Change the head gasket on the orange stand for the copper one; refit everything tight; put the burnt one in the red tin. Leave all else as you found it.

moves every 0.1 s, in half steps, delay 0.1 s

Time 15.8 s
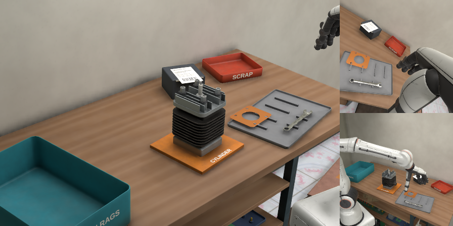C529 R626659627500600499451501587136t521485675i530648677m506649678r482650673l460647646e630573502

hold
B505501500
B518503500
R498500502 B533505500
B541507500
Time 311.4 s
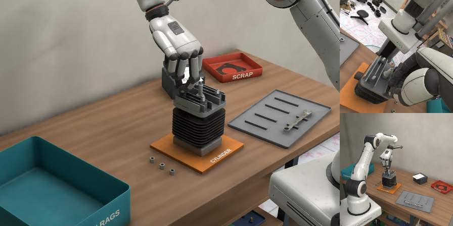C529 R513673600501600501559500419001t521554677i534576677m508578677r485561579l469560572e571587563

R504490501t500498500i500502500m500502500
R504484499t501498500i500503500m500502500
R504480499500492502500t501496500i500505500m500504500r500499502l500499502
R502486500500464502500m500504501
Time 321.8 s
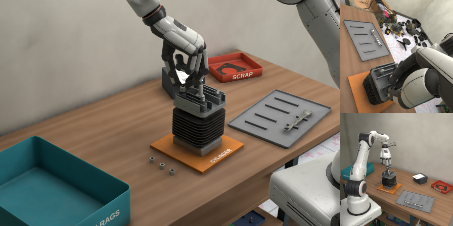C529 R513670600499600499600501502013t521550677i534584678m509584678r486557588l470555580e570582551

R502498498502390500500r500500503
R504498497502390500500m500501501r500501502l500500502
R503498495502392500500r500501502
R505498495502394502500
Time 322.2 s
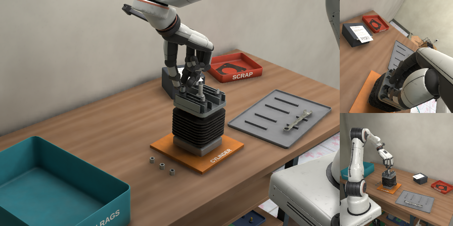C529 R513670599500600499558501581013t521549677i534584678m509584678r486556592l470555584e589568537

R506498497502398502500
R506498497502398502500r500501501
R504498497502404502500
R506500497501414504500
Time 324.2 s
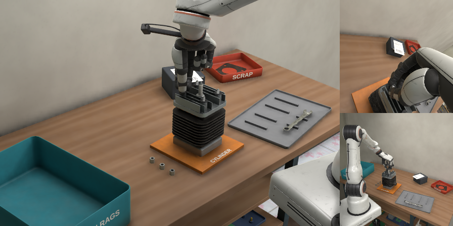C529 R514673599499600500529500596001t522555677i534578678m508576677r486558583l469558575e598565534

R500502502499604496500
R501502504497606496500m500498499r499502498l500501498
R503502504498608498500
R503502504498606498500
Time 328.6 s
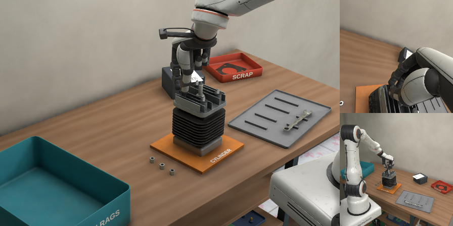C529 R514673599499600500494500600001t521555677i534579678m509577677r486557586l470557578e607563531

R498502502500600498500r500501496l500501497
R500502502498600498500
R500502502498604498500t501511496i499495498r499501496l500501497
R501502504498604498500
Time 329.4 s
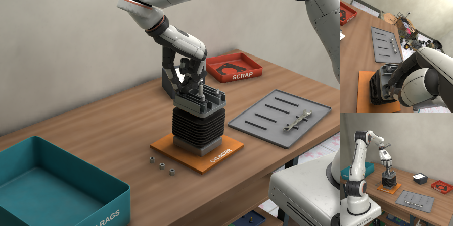C529 R513673599500600501598500518001t521555676i534578678m509576677r486559580l469559573e573578546

R505502503498608500500r499502499
R505502503498606500500
R507502503498604502500
R507500503498594502500t501505498i500498499m500498499r501500500
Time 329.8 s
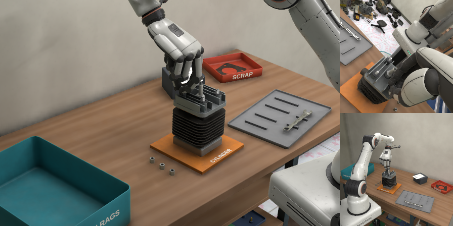C529 R513673600501600501575500434001t521555676i534578678m509576677r485561579l469560572e568588561

R507500503496572503500t500499500i500499500m500499500
R507498503496546503500t500499500i500501500m500501500r500499500
R506494501t500498500i500502500m500502500
R504488501500502502500t500498500i500503500m500503500
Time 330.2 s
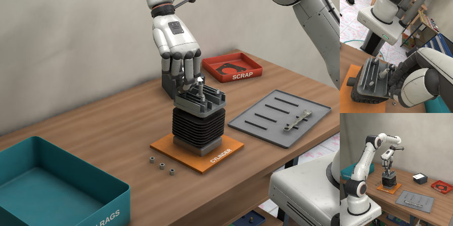C529 R513673600501600500547499412003t520553676i534578678m509577678r486560580l469560572e571587564

R504478499t500498500i500503500m500503500
R502476500500480502500t500497500i500503500m500503499
R502484498500446500500r500500501l500500501
R499496496500416500500m500503500r500497504l500499502
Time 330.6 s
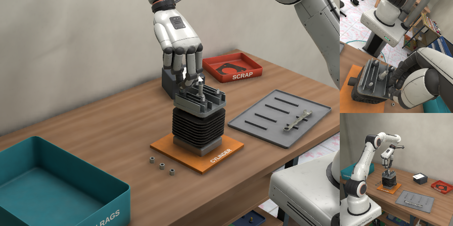C529 R514669600499600500562500422011t520550676i534582677m509582677r486560580l469559572e571587562

R499500496502400500500t501499500r500498509l501497507
R501498496502392498500i500501501r500499506l501498505
R501498494502390498500r500499504l501498507
R501498496504390497500r500500503l501499506
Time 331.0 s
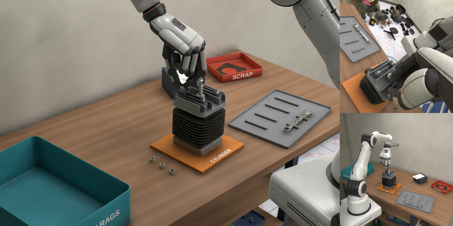C529 R513670600499600499599501488013t521549676i534584678m509584677r486558587l469557579e570583552

R503498495504392497500
R503496495502392500500r500500503
R503498495502390500500m500501501r500500503
R503498495502390500500r500500503l500500501
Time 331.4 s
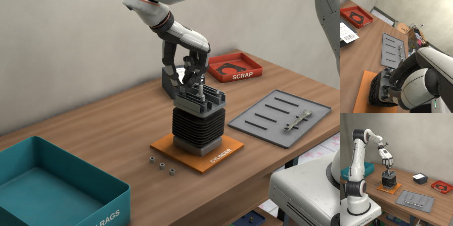C529 R513670600500600499576501565013t521549676i534584679m509584677r486557591l470556584e583571540

R503498495502394502500
R504498497502398502500
R506500497502400502500
R506500497503404504500
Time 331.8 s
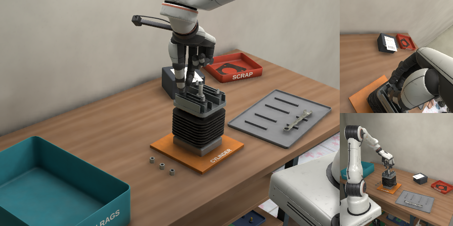C529 R514670599501600499508501600013t521549676i534584678m509584678r486558593l469556585e603564532

R506498497503412504500
R506500499501422504500t500502501i500496500m500497500
R504510501501450504500t500504501i500493500m500495500
R502520502501474504500t500505500m500495500
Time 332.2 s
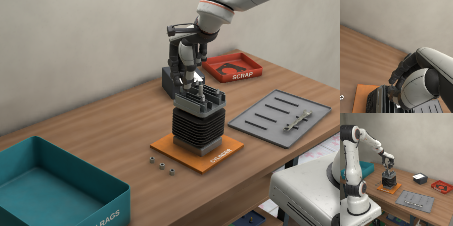C529 R514671599501600500458501591011t521550677i534582679m509582678r486558593l469556585e614562528

R502516500500490502500t500506500i500493500m500495500
Ri499499499m500495500
Rt500501500m500498500
Rt500505498i499495498m500498499l501500499
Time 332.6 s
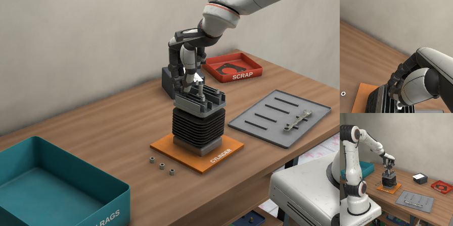C529 R514673599500600500451500587003t521553678i534578679m509577679r486558593l469556585e615562528

Rt501509496i499492498m500497497r500500497l501500496
R502500500500504500500t501513496i498490498m500496497r500500496
R502500500500522500500t501512496i498492498r500500496l501501496
R502498500500544500500m500496498r500500496l501501496
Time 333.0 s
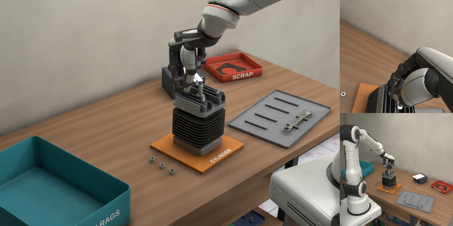C529 R514674599500600500457500590001t521554677i534576679m509577677r486557590l470556581e614562529

R500500500500568500500i498493497r500500496
R500500500500586498500r500501496l500501497
R500500500500598498500r500501496l500501497
R500500500498598498500
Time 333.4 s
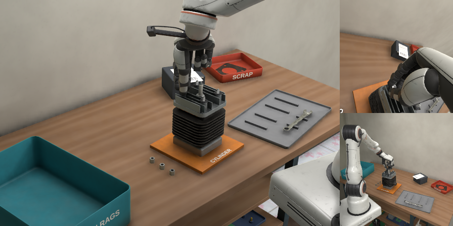C529 R514674599499600500518500598001t521554677i534575678m509577677r486558585l470558576e601564533

R500500500498600498500r499501496l500501497
R500502502498604498500
R500502502497604496500
R500502502496604499500i498494498r500502498l500501498
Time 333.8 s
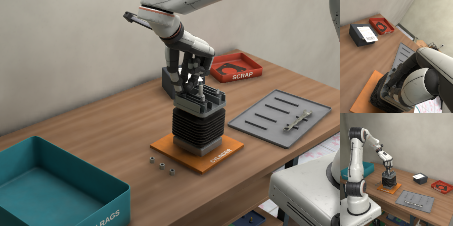C529 R513673599499600501581500559001t521554677i534575678m509576677r486559581l469559574e581573540

R503502504496606499500
R503502504496606499500
R505506503498606502500
R505502503499608504500
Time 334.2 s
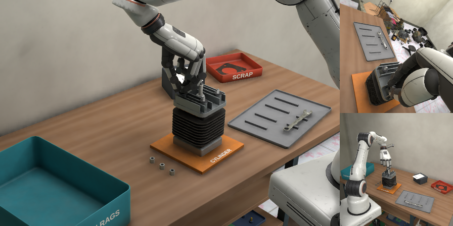C529 R513673600501600501600499494000t520554676i534575678m509577677r486560580l469560572e569582550

R505502503499606504500
R505502503496604503500t503511497
R505502503496588503500t502505499i499498499m500498499
R505502503497568505500t501500500i500501500m500499500
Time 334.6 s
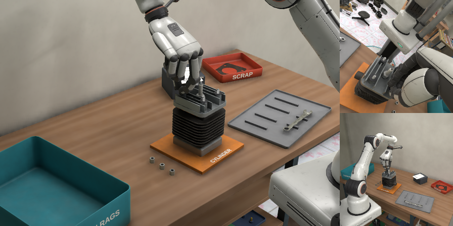C529 R513674600502600501566499425001t519554676i534574678m509578677r486560580l469560572e568588561

R504498501499540504500t501499500i500502500m500500499
R502494502499512504500t502498500i500503500m500500499
R502486502t502499499i500503500m500501499
R502474500t501497500i500504500m500502500
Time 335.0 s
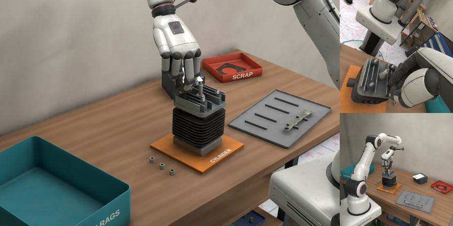C529 R513673600501600500547499411006t519551677i534578678m509581678r486560580l469560572e572587564

R502476500500482502500t501496500i500507500m500504500r500500504l501498505
R502490500500458500500t501498501i500506500m500504501r500498505l500498504
R502500498500434500500t501500500i500503500m500502500r500497510l501497508
R499498496500414500500r500499506l500499505
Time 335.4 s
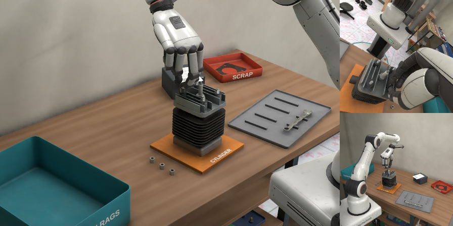C529 R513670600500600500564500423014t520548677i534584678m509584678r486559584l469558576e571587563

R501498496502400498500r500500505l500500505
R501498496504394497500r500500503l500500502
R501498496502390498500r500500503l501500502
R501498496502392498500r500500503l501500502
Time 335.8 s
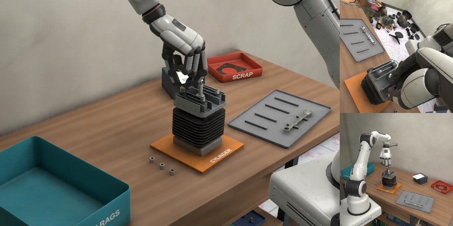C529 R513670600499600500599501487013t521549677i534584678m509584677r486558591l469557582e569584554

R503498495502392500500r500499502l501500502
R503498495502390500500l500499502
R503498495502402500500r500499501
R503498495502426500500l500499501
